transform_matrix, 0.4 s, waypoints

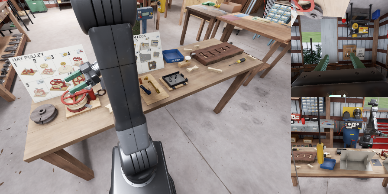R 350 265 296, -42 88 -23, -89 -45 -8, 70. Base. Camera -90 -9 663, 66 -9 -74, -13 -99 0
matrix: 0.171 -0.891 -0.420 0.350 -0.170 -0.446 0.879 0.265 -0.971 -0.078 -0.228 0.296; gripper: 0.070
base: 0.000 0.000 0.000

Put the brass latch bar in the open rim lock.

matrix: 0.589 -0.788 -0.177 0.384 -0.529 -0.542 0.653 0.206 -0.611 -0.291 -0.736 0.275; gripper: 0.024
